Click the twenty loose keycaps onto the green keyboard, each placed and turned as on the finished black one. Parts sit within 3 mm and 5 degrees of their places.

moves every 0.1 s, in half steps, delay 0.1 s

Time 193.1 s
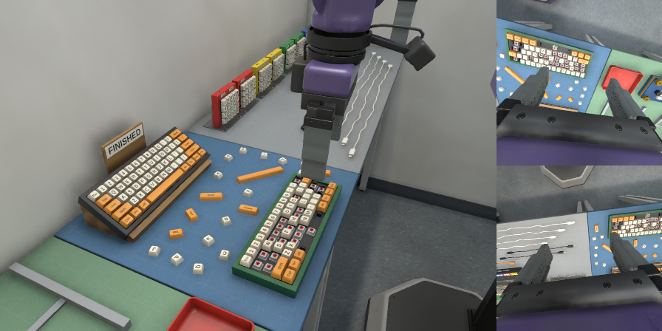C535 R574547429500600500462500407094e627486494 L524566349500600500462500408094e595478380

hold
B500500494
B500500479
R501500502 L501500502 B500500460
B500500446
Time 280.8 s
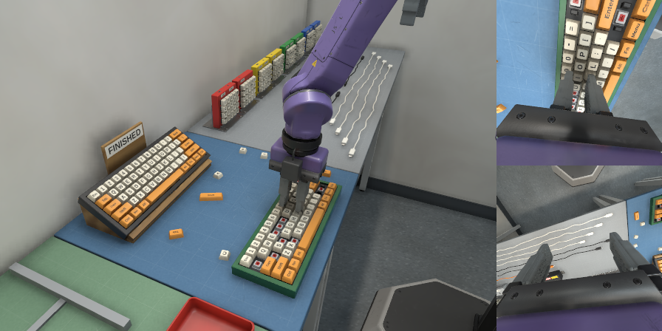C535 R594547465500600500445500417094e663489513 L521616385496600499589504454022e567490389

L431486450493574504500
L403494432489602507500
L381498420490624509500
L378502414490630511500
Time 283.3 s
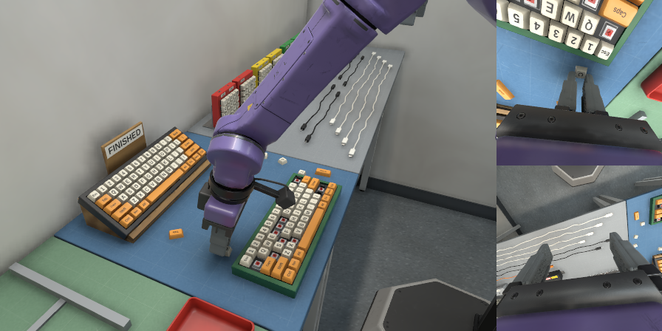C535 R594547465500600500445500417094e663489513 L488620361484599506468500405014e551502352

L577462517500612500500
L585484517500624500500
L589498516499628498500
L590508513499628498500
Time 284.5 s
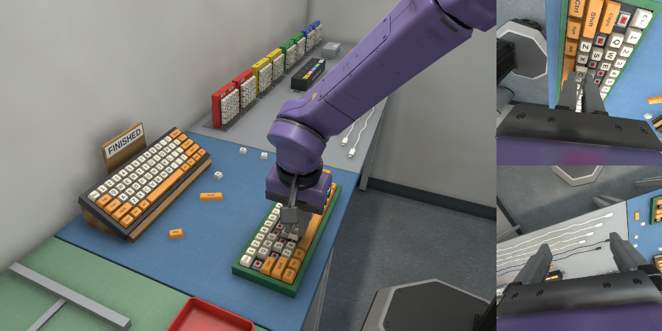C535 R594547465500600500445500417094e663489513 L522615366507598516410500544014e565497329

hold
hold
L501508502
L503516503
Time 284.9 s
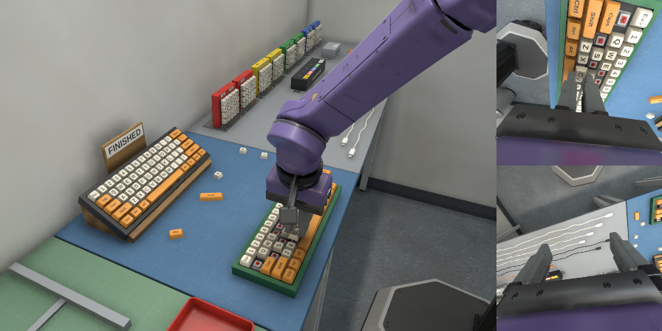C535 R594547465500600500445500417094e663489513 L522615366508598516411500545014e565497329

L502518501
L501512502
hold
hold
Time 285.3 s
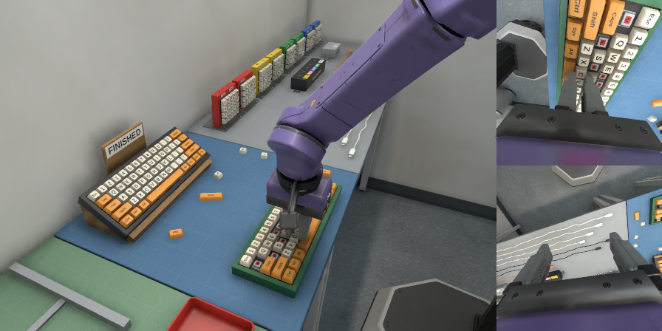C535 R594547465500600500445500417094e663489513 L522617366508598516411500545014e563498329

hold
L500502500
hold
L500502500500500500508
hold
L502502499
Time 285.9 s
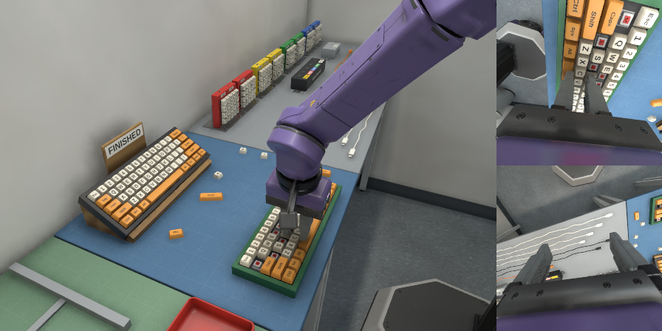C535 R594547465500600500445500417094e663489513 L522617366508598516411500545022e563498329

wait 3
L498496501493500504500
L494490502488500509500
L482492503483500515500
L474496503484498517500
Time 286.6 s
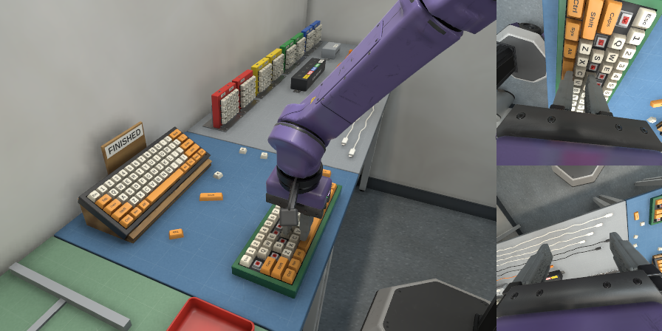C535 R594547465500600500445500417094e663489513 L522617366506599514411500545022e563496332

L478506502
L486510502493500506500
L496518499
L499522498
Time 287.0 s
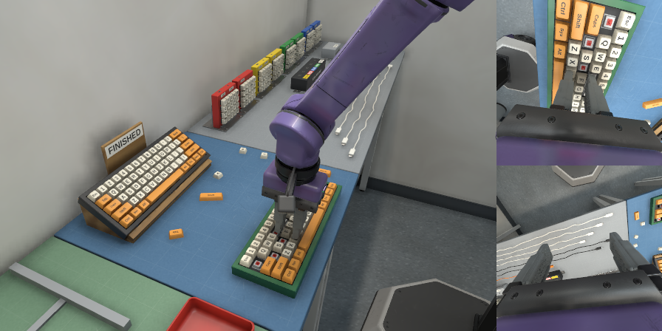C535 R594547465500600500445500417094e663489513 L518617367498600505410496544022e561494341

L499522498
L499522498
hold
L499520498
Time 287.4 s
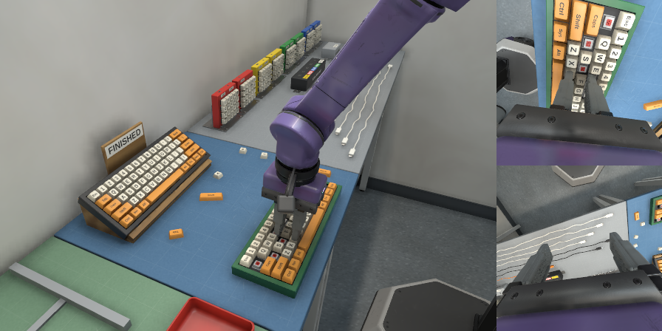C535 R595547465499600500445500417094e663489513 L518618367498600503411496545022e560494342

hold
L499516498
L499494498502498499500
L496470499502496499500
L484452502504482499500
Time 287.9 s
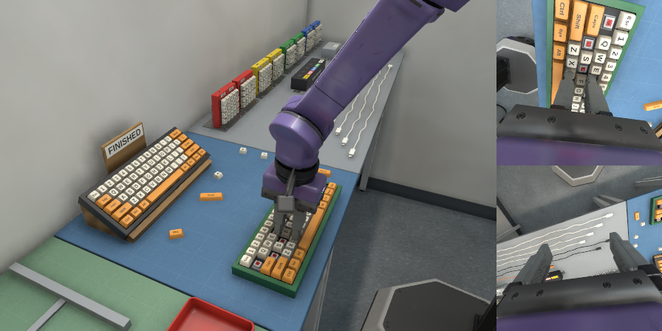C535 R595547465500600500445500417094e663489513 L518618367498600504410497544022e560494342

L467444507504464501500
L441462513504432499500
L415482516506406498500
L395498518508384498500
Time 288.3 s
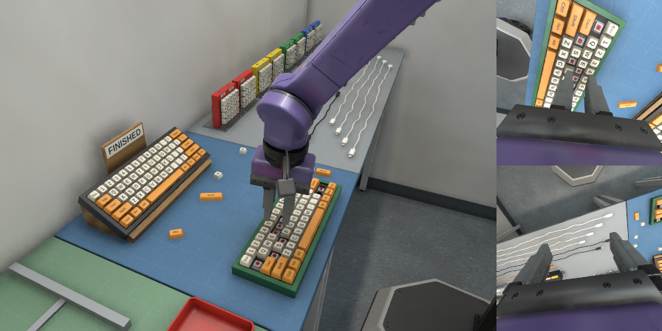C535 R595547465500600500445500417094e663489513 L511609368497600505402496518022e563491342

L384502516510374499500
L382500515511370501500
L385498512509368504500
L387496509508368506500
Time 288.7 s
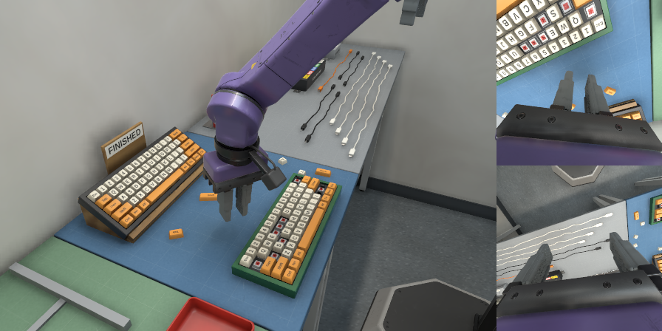C535 R594547465500600500445500417094e663489513 L490609370493600507417498444022e555496353

L389500509506368507500
L394510505506372507500
L404526505504382507500
L426552503502406508500
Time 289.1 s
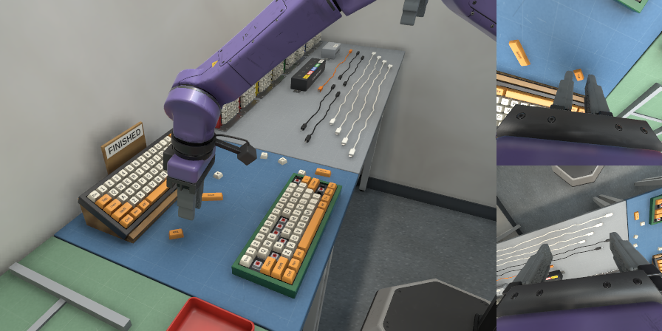C535 R594547465500600500445500417094e663489513 L471610372486599502483499401022e548506368

L449574501500434506500
L473572499499462504500
L487552497
L498526499
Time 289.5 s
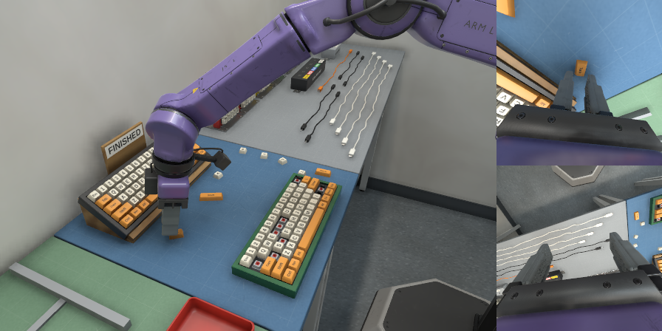C535 R594547465500600500445500417094e663489513 L462622372484599496522500403022e543522375

L501510498501500502500
hold
hold
hold
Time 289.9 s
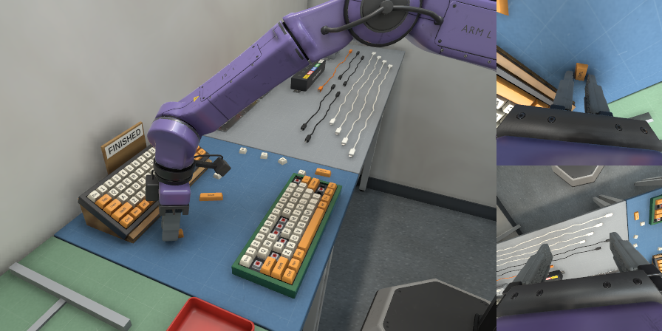C535 R594547465500600500445500417094e663489513 L462624372483599496523500403022e542524375

L500500500500500500489
hold
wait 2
L500498500
L502488499500506500500
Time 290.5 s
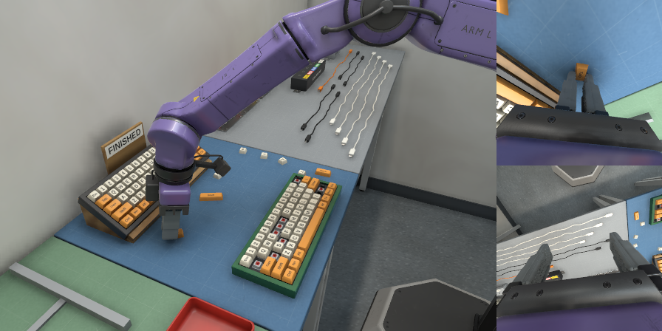C535 R594547465500600500445500417094e663489513 L462624372483599496523500403014e542524375

L507474496500516500500
L522454490500540500500
L539444483500564500500
L558450476500594500500
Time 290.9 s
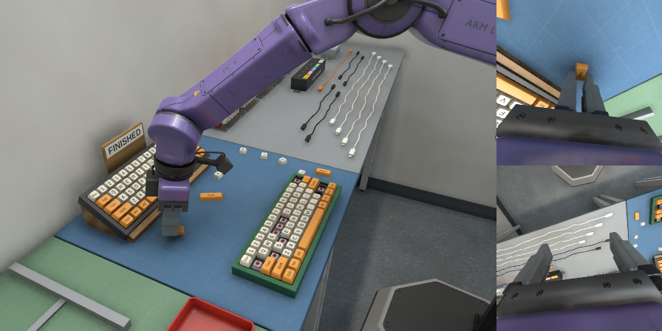C535 R594547465500600500445500417094e663489513 L463620372483598498514500401014e543519374

L573466470500614500500
L582484468499628498500
L586494467499632498500
L588500464499634498500
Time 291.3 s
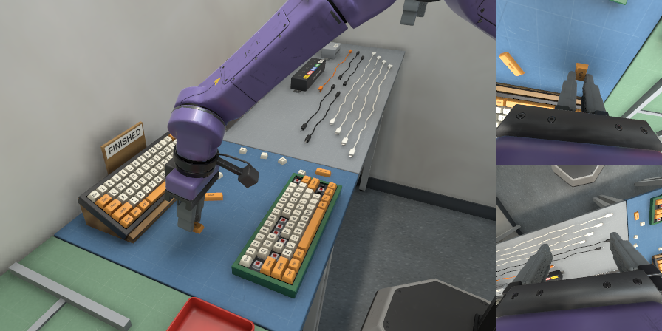C535 R594547465500600500445500417094e663489513 L473613368483598507460500408014e548505358

L592502463500632500500
L593502459500632500500
L592504457498628501500
L580508458498616499500
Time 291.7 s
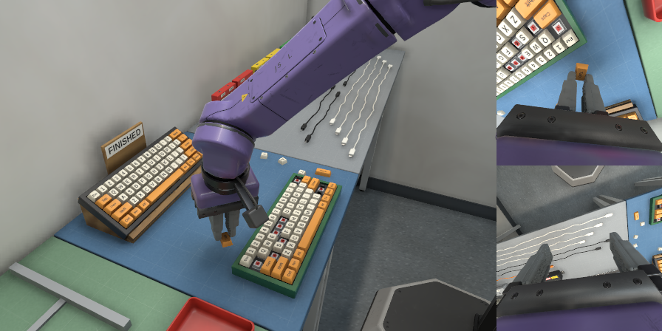C535 R594547465500600500445500417094e663489513 L491613361495598517403500476014e555503337

L567512464498598499500
L545510474499566498500
L527508485499538498500
L513504493
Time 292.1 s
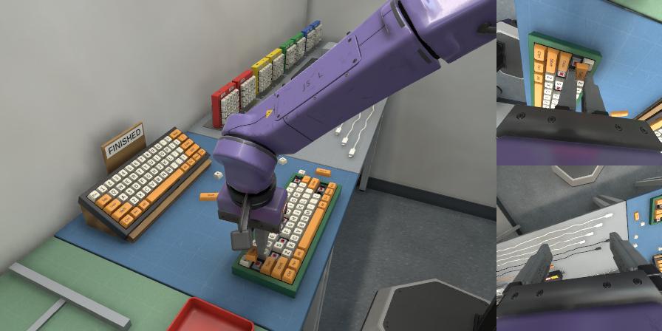C535 R594547465500600500445500417094e663489513 L503614354506598516408499538014e560505326

hold
hold
L500500500500500500500
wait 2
L500508500
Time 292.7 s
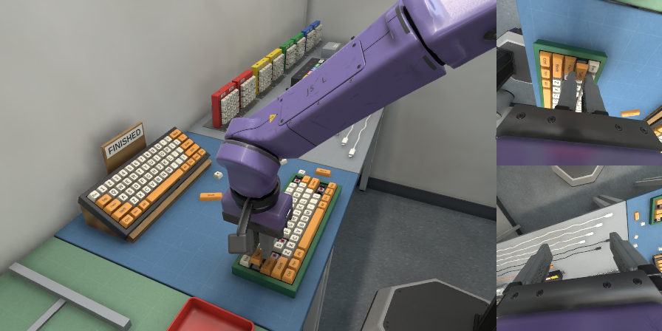C535 R594547465500600500445500417094e663489513 L505615353508598516410500544014e561505325

L500516500
L500518500
L500512500
L500506500
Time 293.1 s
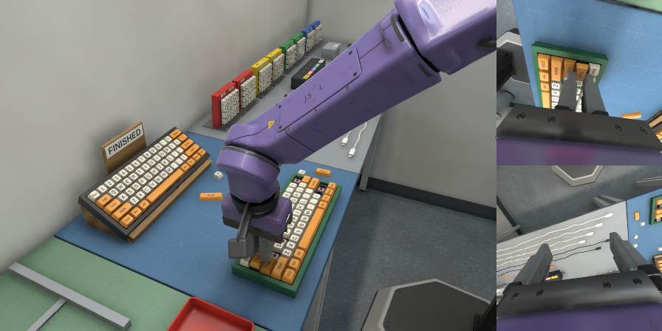C535 R594547465500600500445500417094e663489513 L505617353508598516410500544014e560507325

hold
hold
L500502500500502500500
hold
hold
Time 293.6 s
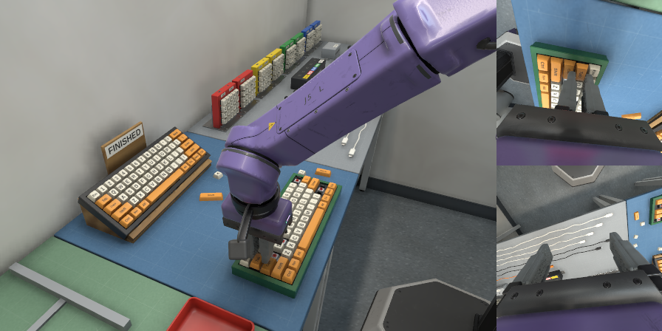C535 R594547465500600500445500417094e663489513 L505617353508598516410500544014e560507325

L500502500500500500510
L500502500500500500508
hold
hold
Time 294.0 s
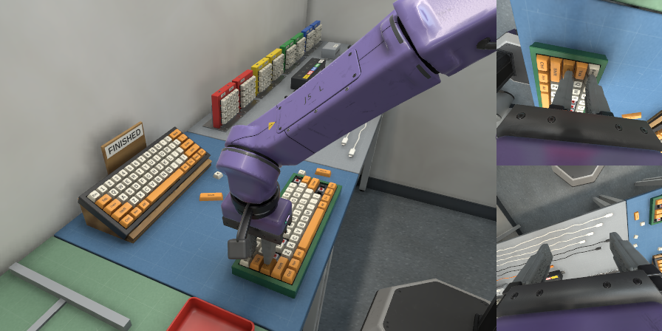C535 R594547465500600500445500417094e663489513 L505617353508598516411500545023e560507325

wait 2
L496496499491500506500
L491490498484498510500
L478492495477498516500
L470498496480500518500
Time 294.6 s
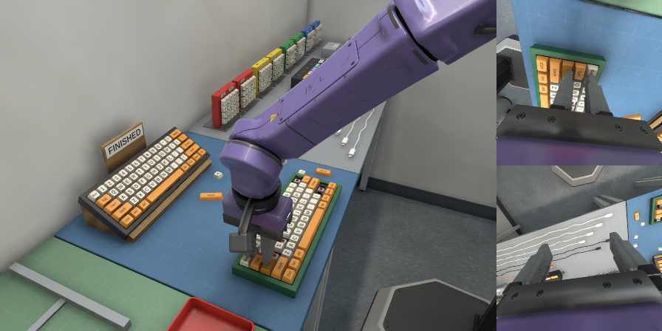C535 R594547465500600500445500417094e663489513 L504617353505599511411499545022e559504328

L474506496485500514500
L485510498
L495518497499500502500
L499522498
